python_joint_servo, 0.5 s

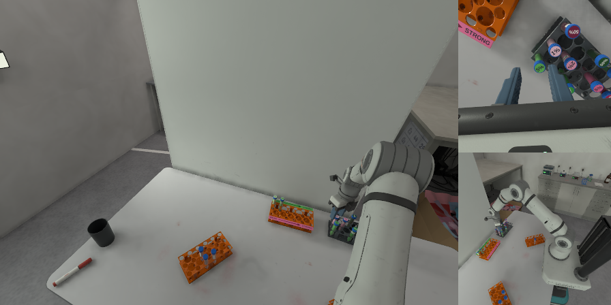R joints 20 51 86 0 42 -50, 642 -208 147, 1 0 -100, 50 -87 1, 36. Torso joints 574. Base. Camera 10 165 872, 81 14 -57, 18 -98 0
arm.servo_j([0.343, 0.892, 1.499, 0.001, 0.739, -0.867])
arm.gripper.move(0.036)
torso.move(0.574)
base.move(0.000, 0.000, 0.000)

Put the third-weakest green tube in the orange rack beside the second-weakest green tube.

arm.servo_j([0.365, 0.919, 1.497, 0.002, 0.715, -0.880])
